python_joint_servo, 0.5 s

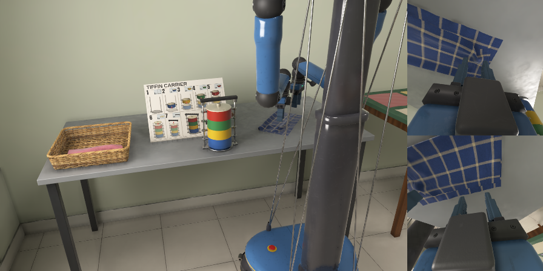R joints -12 9 92 0 -101 -33, 484 -128 98, 0 0 -100, 70 -71 0, 45. L joints -35 1 97 0 -98 -87, 378 8 70, 0 0 -100, -85 53 0, 33. Torso joints 785. Base. Camera -1115 692 715, 90 -16 -42, -19 -98 -4
right.servo_j([-0.211, 0.161, 1.603, 0.004, -1.766, -0.570])
right.gripper.move(0.045)
left.servo_j([-0.606, 0.020, 1.686, 0.002, -1.709, -1.522])
left.gripper.move(0.033)
torso.move(0.785)
base.move(0.000, 0.000, 0.000)

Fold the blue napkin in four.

left.servo_j([-0.612, 0.021, 1.652, 0.003, -1.675, -1.161])
